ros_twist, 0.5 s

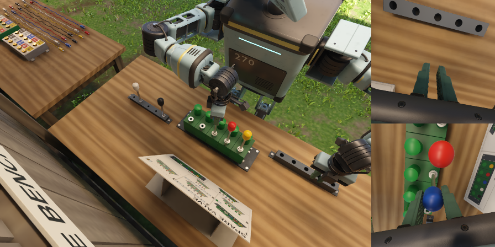R 400 -1 231, 0 2 -100, 93 36 0, 30. L 373 408 171, 0 -1 -100, 1 100 -1, 14. Base. Camera 811 170 904, -41 -33 -85, -59 81 -3

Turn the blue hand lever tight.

right_twist: {linear: {x: 0.000, y: -0.001, z: 0.000}, angular: {x: 0.01, y: 0.00, z: 0.83}}
right_gripper: {position: 0.042}
left_twist: {linear: {x: 0.000, y: 0.000, z: 0.000}, angular: {x: 0.00, y: 0.00, z: 0.00}}
left_gripper: {position: 0.014}
cmd_vel: {linear: {x: 0.000, y: 0.000}, angular: {z: 0.000}}
